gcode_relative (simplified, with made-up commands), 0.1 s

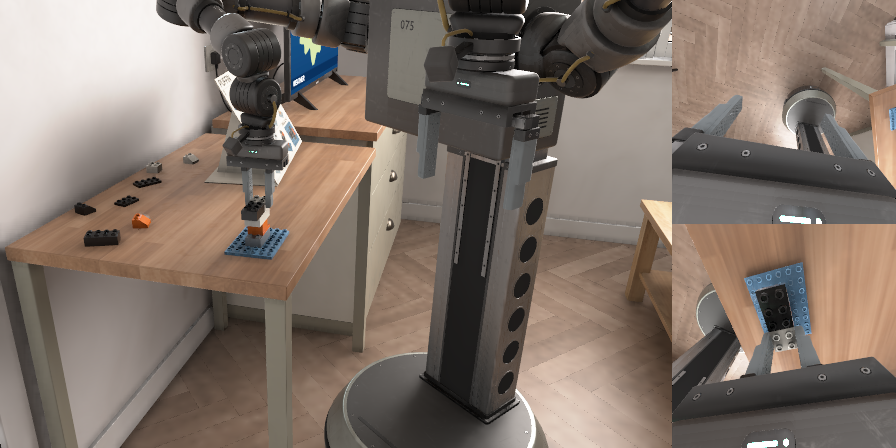R 384 -195 89, -1 -1 -100, 65 -76 0, 30. L 459 371 307, 0 0 -100, 0 -100 0, 110. Base. Camera 952 758 516, -58 -72 -40, -79 62 2

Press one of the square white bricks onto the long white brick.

T1 G91 G1 X0.0 Y0.0 Z0.0 A0.0 B0.0 C0.0 S0.0
